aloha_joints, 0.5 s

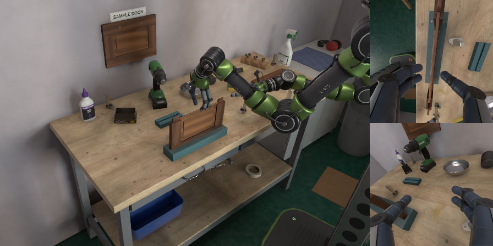R joints -23 -7 103 63 -38 51, 573 35 1060, 87 26 -42, 19 -96 -20, 79, tips 0 -49 145, 12 48 146, -12 48 146. L joints 13 22 102 17 -91 157, 604 315 1116, -7 0 -100, 96 -26 -7, 35, tips 0 27 145, 12 -25 146, -12 -26 147. Torso joints 778. Base. Camera -10 1286 1859, 46 -66 -59, -80 -60 4
[0.232, 0.386, 1.773, 0.296, -1.593, 2.745, 0.28, 0.000, 0.027, 0.145, 0.012, -0.025, 0.146, -0.012, -0.026, 0.147, -0.395, -0.123, 1.795, 1.103, -0.655, 0.890, 0.63, 0.000, -0.049, 0.145, 0.012, 0.048, 0.146, -0.012, 0.048, 0.146, 0.778, 0.000, 0.000, 0.000]

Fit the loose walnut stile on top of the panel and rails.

[0.233, 0.403, 1.789, 0.296, -1.630, 2.755, 0.29, 0.000, 0.027, 0.146, 0.012, -0.026, 0.146, -0.012, -0.027, 0.146, -0.089, -0.027, 1.834, 0.769, -0.868, 1.576, 0.65, 0.000, -0.050, 0.145, 0.012, 0.049, 0.146, -0.012, 0.049, 0.146, 0.778, 0.000, 0.000, 0.000]
